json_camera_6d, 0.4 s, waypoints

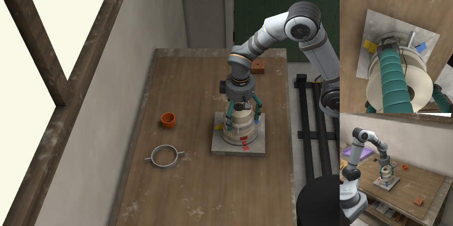R 262 19 1524, 10 66 74, 61 -63 48, 114. Base. Camera 1290, -12 -66 -74
{"arm": {"position": [0.262, 0.019, 1.524], "rotation": [-0.782, -0.407, 0.473, 0.615, -0.629, 0.475], "gripper": 0.114}, "base": [0.000, 0.000, 0.000]}

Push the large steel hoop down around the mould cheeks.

{"arm": {"position": [0.264, 0.035, 1.543], "rotation": [-0.782, -0.407, 0.473, 0.615, -0.629, 0.476], "gripper": 0.105}, "base": [0.000, 0.000, 0.000]}
